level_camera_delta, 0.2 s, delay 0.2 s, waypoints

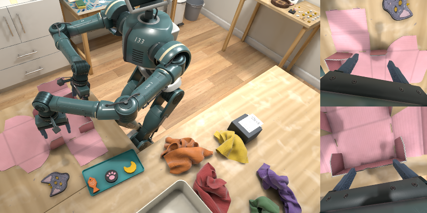R -315 900 753, -16 98 -11, -60 -1 80, 107. L -360 880 549, 0 100 0, -93 0 -36, 84. Base. Camera 985, 8 76 64, 99 -10 0

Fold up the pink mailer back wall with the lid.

R500515500505500502501 L483511489500467500504 B500500500
